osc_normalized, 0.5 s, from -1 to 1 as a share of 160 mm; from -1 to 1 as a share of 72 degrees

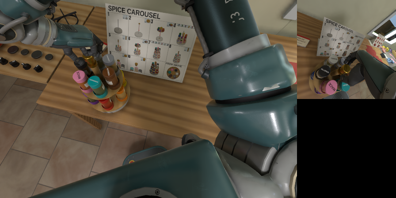R 460 77 295, 0 2 -100, 42 -91 -1, 39, tips 14 20 124, 23 74 125, 6 74 125, -10 41 59, -22 40 53. Base. Head -17 66. Camera 111 -18 643, 39 -12 -91, -30 -95 0

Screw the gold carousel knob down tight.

[0.000, -0.012, 0.003, -0.002, -0.005, 0.830, 0.17, 0.000, 0.000, 0.000, 0.000, 0.000, 0.000, 0.000, 0.000, 0.000, 0.001, -0.001, 0.030, -0.005, 0.002, 0.006, 0.000, 0.000, 0.000, 0.000, 0.000]
